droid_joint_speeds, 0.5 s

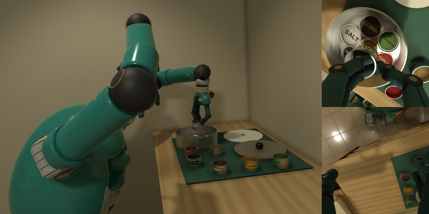R joints 142 50 -48 107 -47 115 -164, 299 -54 312, 0 0 -100, 0 100 0, 126, tips 0 -75 146, 12 74 147, -12 74 147. L joints 121 105 -80 111 -72 103 -4, 409 410 124, -10 8 -99, 78 -61 -13, 0, tips 0 8 144, 12 -8 146, -12 -8 146. Torso joints 378. Base. Camera 531 -819 476, -24 95 -21, 97 22 -10

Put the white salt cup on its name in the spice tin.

[0.00, 0.00, 0.00, 0.00, 0.00, 0.00, 0.00, 0.00, 0.000, 0.000, 0.000, 0.000, 0.000, 0.000, 0.000, 0.000, 0.000, -0.11, 0.30, 0.01, -0.09, -0.06, 0.01, -0.22, 1.00, 0.000, 0.000, 0.000, 0.000, 0.000, 0.000, 0.000, 0.000, 0.000, 0.000, 0.000, 0.000, 0.000]
